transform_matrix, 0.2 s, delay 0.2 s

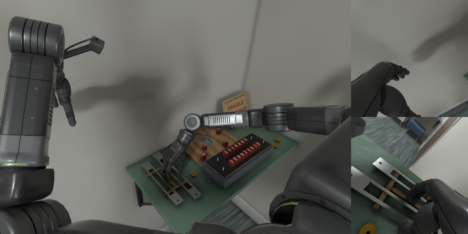R 508 -22 21, 0 3 -100, 0 100 3, 42, tips 15 19 124, 23 75 125, 6 75 125, -10 40 66, -21 39 59. L 556 288 413, 0 0 -100, -100 0 0, 96, tips 15 12 123, 21 -106 124, 4 -106 125, -13 -107 122, -28 -104 102. Base. Camera 18 349 704, 66 -51 -56, -61 -79 0
right matrix: -1.000 -0.003 -0.001 0.508 -0.003 1.000 0.025 -0.022 0.001 0.025 -1.000 0.021; gripper: 0.042; thumb: 0.015 0.019 0.124; index: 0.023 0.075 0.125; middle: 0.006 0.075 0.125; ring: -0.010 0.040 0.066; little: -0.021 0.039 0.059
left matrix: 0.000 -1.000 0.001 0.556 -1.000 0.000 -0.003 0.288 0.003 -0.001 -1.000 0.413; gripper: 0.096; thumb: 0.015 0.012 0.123; index: 0.021 -0.106 0.124; middle: 0.004 -0.106 0.125; ring: -0.013 -0.107 0.122; little: -0.028 -0.104 0.102
base: 0.000 0.000 0.000

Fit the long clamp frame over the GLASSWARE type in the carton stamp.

right matrix: -1.000 -0.002 0.000 0.508 -0.002 1.000 0.025 -0.028 0.000 0.025 -1.000 0.021; gripper: 0.041; middle: 0.006 0.076 0.125; ring: -0.010 0.040 0.065
left matrix: 0.000 -1.000 0.001 0.556 -1.000 0.000 -0.002 0.288 0.002 -0.001 -1.000 0.413
